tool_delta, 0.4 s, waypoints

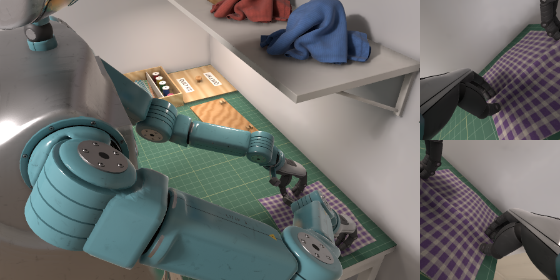R 286 767 565, 0 100 0, 93 0 37, 22, tips 15 29 124, 21 65 125, 4 67 125. L 213 766 757, 0 100 0, -93 0 -37, 21, tips 15 -29 124, 21 -65 125, 4 -65 125. Base. Camera 1587, -2 59 80, 100 4 0

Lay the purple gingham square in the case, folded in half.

R500503499500500500508t500494500i500506500m500504500 L501497500500500500509t500506500i500495500m500495500 B500500500
